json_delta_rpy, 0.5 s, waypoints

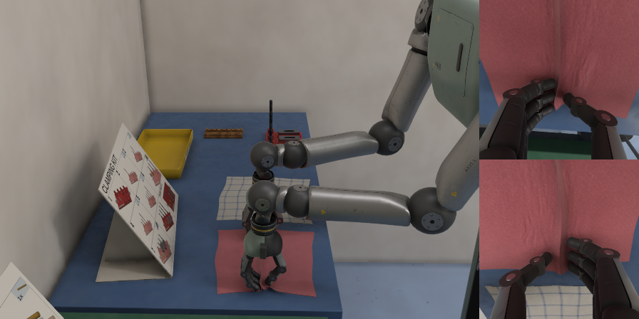R 547 -115 858, 3 0 -100, 100 -6 3, 23, tips 0 -20 144, 23 21 147, 0 21 147, -23 20 147. L 560 103 857, 2 0 -100, -100 7 -2, 12, tips 0 15 143, 23 -14 146, 0 -15 146, -23 -14 146. Base. Camera 633 1168 1699, -2 -90 -43, -100 3 -2

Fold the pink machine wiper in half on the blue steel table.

{"right": {"position": {"x": -1.2, "y": 0.0, "z": -4.4}, "rotation": {"roll": -0.1, "pitch": 0.9, "yaw": 0.0}, "grip": 0.14, "thumb": {"thumb_x": 0.0, "thumb_y": 1.1, "thumb_z": 0.4}, "index": {"index_x": 0.0, "index_y": -5.2, "index_z": -0.7}, "middle": {"middle_x": 0.0, "middle_y": -5.1, "middle_z": -0.8}, "ring": {"ring_x": 0.0, "ring_y": -4.2, "ring_z": -0.5}}, "left": {"position": {"x": -1.2, "y": -0.3, "z": -3.6}, "rotation": {"roll": 0.1, "pitch": 0.4, "yaw": 0.0}, "grip": 0.02, "thumb": {"thumb_x": 0.0, "thumb_y": -7.2, "thumb_z": -1.6}, "index": {"index_x": 0.0, "index_y": 4.6, "index_z": -1.0}, "middle": {"middle_x": 0.0, "middle_y": 4.7, "middle_z": -0.9}, "ring": {"ring_x": 0.0, "ring_y": 4.8, "ring_z": -1.0}}, "base": {"forward": 0.2, "left": -0.3, "turn_left": 0.0}}
